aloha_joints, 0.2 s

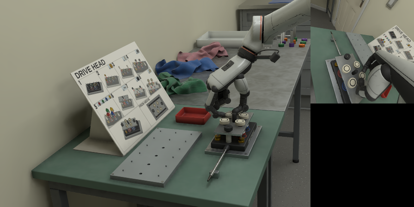R joints 61 10 105 18 74 -117, 412 -374 70, -2 -3 -100, 95 30 -3, 11, tips 24 43 154, 25 87 156, 9 64 90, -15 60 80, -31 59 72. Torso joints 357. Base. Camera 444 875 599, 15 -93 -35, -99 -12 -9
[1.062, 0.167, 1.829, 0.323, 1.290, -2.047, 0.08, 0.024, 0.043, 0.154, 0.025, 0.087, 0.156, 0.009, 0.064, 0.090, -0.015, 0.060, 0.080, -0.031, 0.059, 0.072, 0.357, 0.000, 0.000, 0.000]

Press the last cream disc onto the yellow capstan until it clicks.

[1.063, 0.166, 1.828, 0.322, 1.293, -2.047, 0.00, 0.026, 0.062, 0.147, 0.028, 0.070, 0.147, 0.009, 0.064, 0.090, -0.015, 0.061, 0.080, -0.031, 0.059, 0.072, 0.357, 0.000, 0.000, 0.000]
